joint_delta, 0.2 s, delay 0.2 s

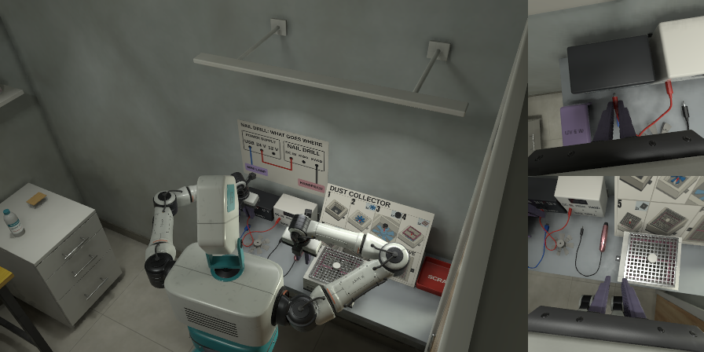R joints 111 47 -87 135 -83 89 -84, 357 -140 182, 27 6 -96, -12 -99 -9, 26. L joints 91 32 -97 75 -97 72 -142, 620 196 50, 25 -2 -97, -11 -99 -1, 11. Torso joints 305. Base. Camera -658 -490 1494, 69 33 -65, 37 -93 -7

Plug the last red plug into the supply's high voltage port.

L497488504472508499483489 B500500500
